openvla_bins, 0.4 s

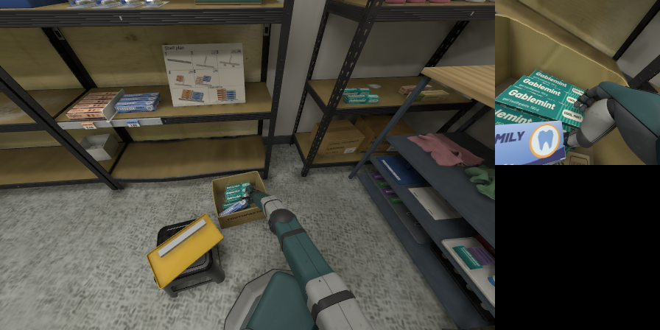R -3 217 1159, -23 61 76, 1 -78 62, 58, tips 17 11 124, 22 83 125, 4 83 125. Base. Head 35 49. Camera 1129, 0 -66 -75

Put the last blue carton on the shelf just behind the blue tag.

141 123 131 128 130 130 159 124 129 128 128 128 128 128 128 128 128 128 128 128 128
